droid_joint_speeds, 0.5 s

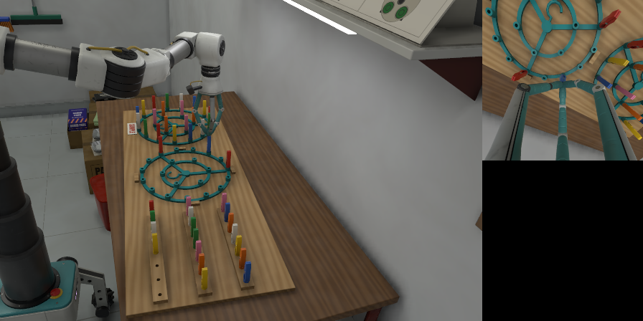R joints 75 3 -84 64 74 -89 -30, 658 62 110, 0 -3 -100, -1 100 -3, 0, tips 0 -7 199, 5 3 199, -6 3 199. Torso joints 490. Base. Camera 436 -1111 769, 24 81 -54, 97 -24 7

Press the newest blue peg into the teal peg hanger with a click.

[-0.03, -0.03, -0.07, -0.10, 0.00, 0.09, -0.04, 1.00, 0.000, 0.000, 0.000, 0.000, 0.000, 0.000, 0.004, -0.003, -0.001, 0.000, 0.000, 0.000, 0.000]
